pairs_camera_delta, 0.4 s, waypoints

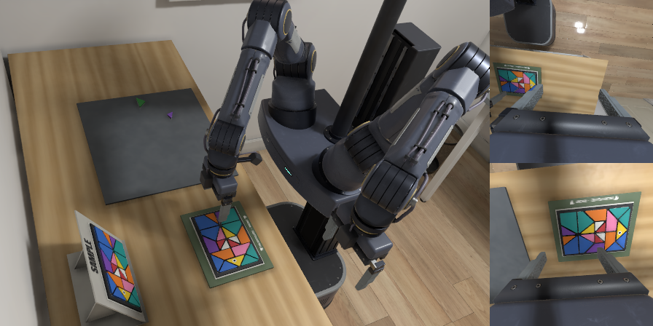R -78 98 1146, -16 69 71, 40 70 -59, 100. L 200 191 884, -16 68 71, 42 70 -57, 110. Base. Camera 1000, 16 -68 -71

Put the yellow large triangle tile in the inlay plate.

R: position x=-9 y=-14 z=+8 rotation rx=+0.3 ry=+0.1 rz=+0.0 grip=+10 | L: position x=+0 y=+0 z=+0 rotation rx=-0.1 ry=+0.0 rz=+0.0 | base forward=+0 left=+0 turn_left=+0.0
